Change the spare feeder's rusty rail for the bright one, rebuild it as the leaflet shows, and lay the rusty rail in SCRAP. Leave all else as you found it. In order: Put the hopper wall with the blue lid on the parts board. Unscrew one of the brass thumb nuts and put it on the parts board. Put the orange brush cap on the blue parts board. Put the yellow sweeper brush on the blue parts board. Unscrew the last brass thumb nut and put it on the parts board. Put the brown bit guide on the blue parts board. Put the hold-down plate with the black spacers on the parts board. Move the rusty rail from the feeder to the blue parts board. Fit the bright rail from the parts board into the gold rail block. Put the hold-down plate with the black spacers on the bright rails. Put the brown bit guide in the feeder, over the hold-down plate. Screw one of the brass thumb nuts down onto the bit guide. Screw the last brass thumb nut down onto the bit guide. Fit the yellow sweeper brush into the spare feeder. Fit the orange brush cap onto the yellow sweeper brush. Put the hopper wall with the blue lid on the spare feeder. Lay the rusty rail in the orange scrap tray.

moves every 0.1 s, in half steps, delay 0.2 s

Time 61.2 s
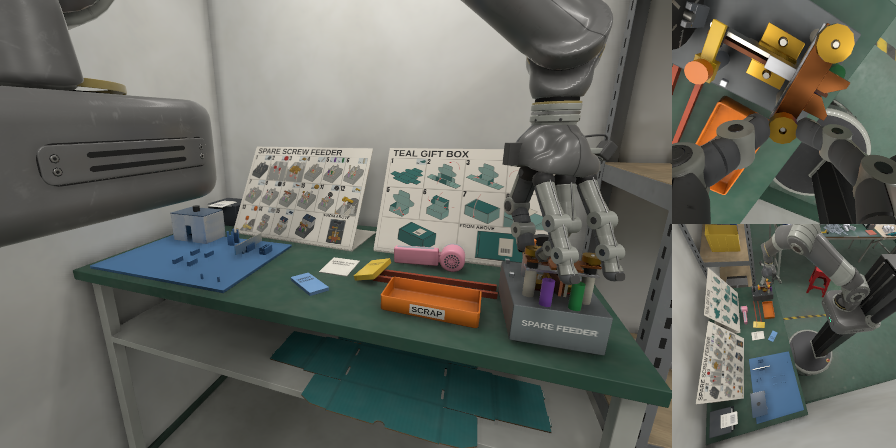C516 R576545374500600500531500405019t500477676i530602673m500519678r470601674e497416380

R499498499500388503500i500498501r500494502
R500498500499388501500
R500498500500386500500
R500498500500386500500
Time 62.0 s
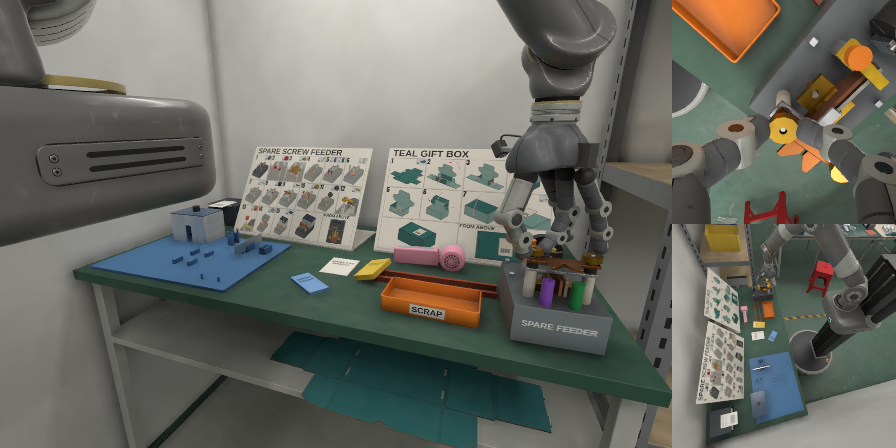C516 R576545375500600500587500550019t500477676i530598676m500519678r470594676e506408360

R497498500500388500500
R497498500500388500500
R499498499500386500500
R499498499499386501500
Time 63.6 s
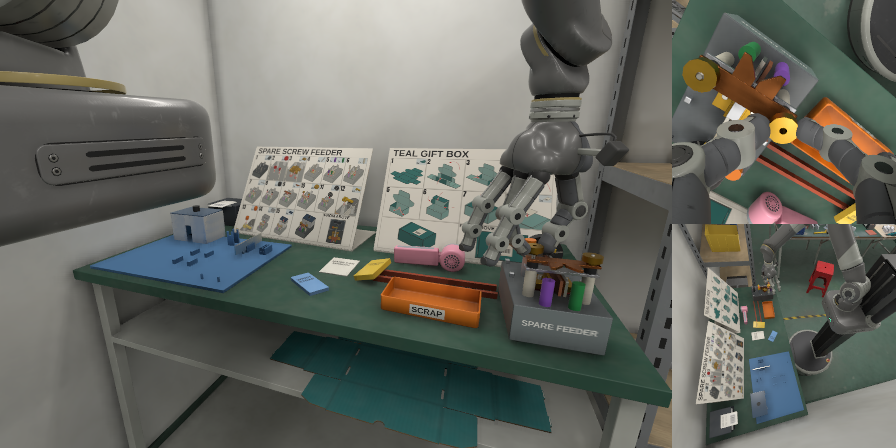C516 R576544374500600500402500479019t500477676i530598676m500519678r470594676e517407333

R500492500e500498489
R500484500e500496483
R499476499e495492482
R497472500e491488486
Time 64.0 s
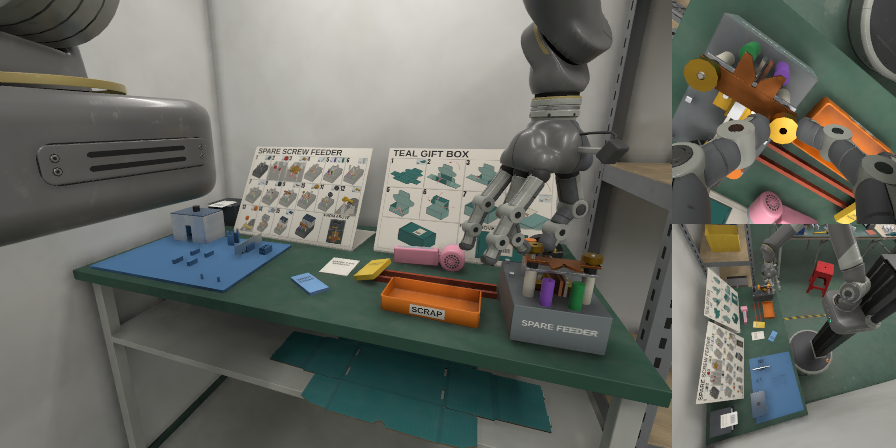C516 R576543375500600500402500479019t500477676i530598676m500519678r470594676e517407332

R486470503500502500500
R470474510
R441482521500506500500
R413494530501508501500
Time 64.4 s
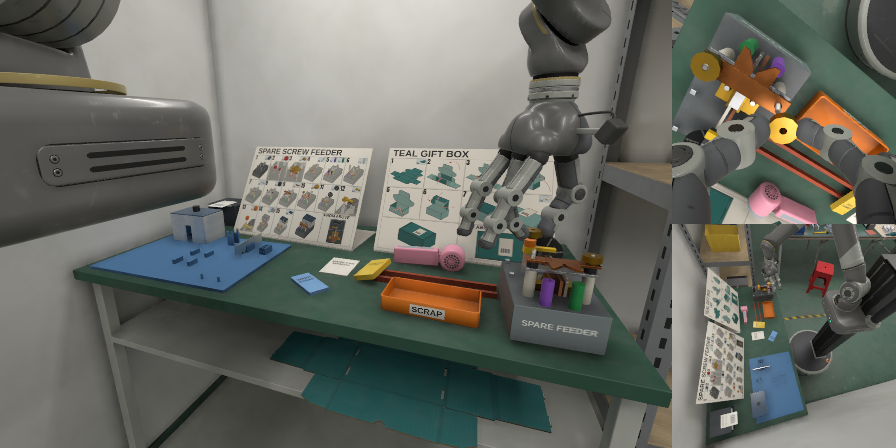C516 R573536375500600500402500480019t500477676i530598676m500519678r470594676e513403329

R400500534499508501500
R399500533499508501500
R400500534500508500500
R399498533500508500500
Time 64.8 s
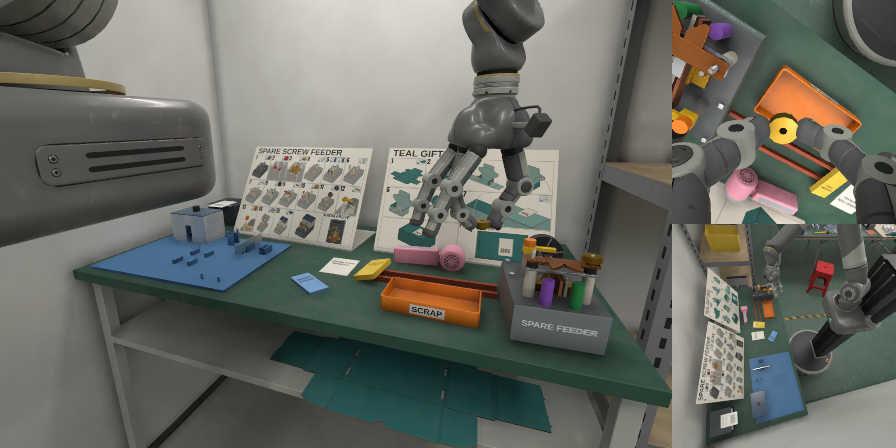C516 R555536382500600500401500486019t500477676i530598676m500519678r470594676e507397333

R399498533500508503500
R400500534500508503500
R400500534499508501500
R400500534500508500500e451480533
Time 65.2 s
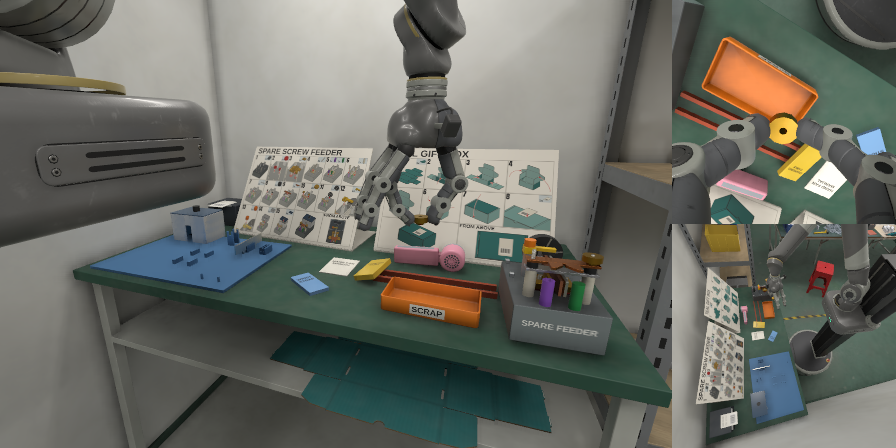C516 R530536390500600500400500493019t500477676i530598676m500519678r470594676e494389340

R400500534501506501500
R402498533500506503500
R402498533499508501500
R399500533500508500500
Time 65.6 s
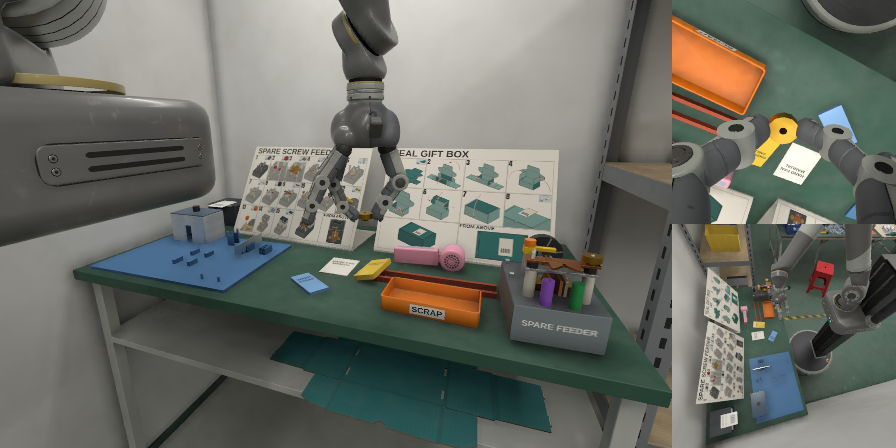C516 R507536398500600500400500499019t500477676i530598676m500519678r470594676e484386347

R397500534501508501500
R400500534501508501500
R402500533499508501500
R402500533499508501500
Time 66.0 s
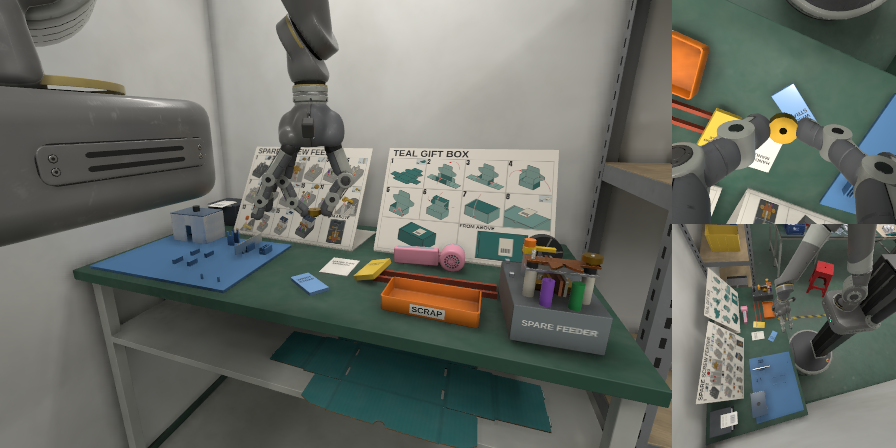C516 R487536405500600500400500505019t500477676i530598676m500519678r470594676e477384351

R400500534501508501500
R402502533501506501500
R402506533501506501500
R403512534501508501500
